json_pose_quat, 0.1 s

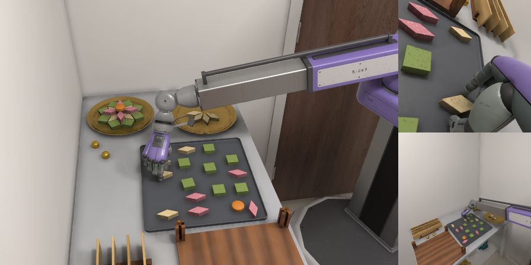R 828 -222 841, 0 0 -100, 69 73 0, 17, tips 15 22 122, 15 72 123, 6 36 87, -9 31 78, -18 32 70. Camera 1209 662 1753, -40 -68 -61, -87 49 2
{"arm": {"position": [0.828, -0.222, 0.841], "rotation": [0.001, -0.371, -0.929, 0.002], "gripper": 0.017, "thumb": [0.015, 0.022, 0.122], "index": [0.015, 0.072, 0.123], "middle": [0.006, 0.036, 0.087], "ring": [-0.009, 0.031, 0.078], "little": [-0.018, 0.032, 0.070]}}

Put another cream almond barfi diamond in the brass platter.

{"arm": {"rotation": [0.002, -0.370, -0.929, -0.002], "gripper": 0.015, "thumb": [0.015, 0.025, 0.122], "index": [0.015, 0.071, 0.123], "middle": [0.007, 0.036, 0.087], "little": [-0.018, 0.033, 0.071]}}
